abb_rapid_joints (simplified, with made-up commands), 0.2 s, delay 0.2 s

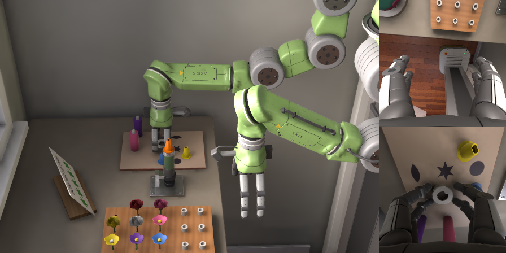R joints 7 -1 53 39 144 111 54, 535 -250 24, 0 0 -100, 11 99 0, 42, tips 18 -29 147, 18 29 147, -18 29 147, -18 -29 147. L joints -5 -60 95 83 108 162 -158, 346 176 207, 0 0 -100, 0 -100 0, 126, tips 18 74 147, 18 -74 147, -18 -74 147, -18 74 147. Torso joints 745. Base. Camera 573 1171 1168, -7 -79 -60, -100 8 0
T_ROB_R: MoveAbsJ [6.5,-1.3,53.3,38.8,144.1,110.5,53.8], v10, fine, tool0;
T_ROB_R: g_MoveTo 41.8;
T_ROB_R: Set_thumb [18.4,-28.8,146.6];
T_ROB_R: Set_index [18.4,29.0,146.6];
T_ROB_R: Set_middle [-18.4,28.8,146.5];
T_ROB_R: Set_ring [-18.4,-28.8,146.8];
T_ROB_L: MoveAbsJ [-4.6,-60.5,94.7,83.3,107.8,161.7,-157.6], v10, fine, tool0;
T_ROB_L: g_MoveTo 126.1;
T_ROB_L: Set_thumb [18.4,74.0,146.6];
T_ROB_L: Set_index [18.4,-74.1,146.5];
T_ROB_L: Set_middle [-18.4,-74.1,146.5];
T_ROB_L: Set_ring [-18.4,74.1,146.5];
Set_torso [745.5];
Set_base [0.0,0.0,0.0];

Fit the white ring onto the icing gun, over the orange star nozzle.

T_ROB_R: MoveAbsJ [6.5,-1.4,53.3,38.9,144.2,110.5,53.8], v10, fine, tool0;
T_ROB_R: g_MoveTo 32.0;
T_ROB_R: Set_thumb [18.4,-23.8,146.6];
T_ROB_R: Set_index [18.4,24.0,146.6];
T_ROB_R: Set_middle [-18.4,23.8,146.5];
T_ROB_R: Set_ring [-18.4,-23.8,146.8];
Set_base [-0.1,0.0,0.0];
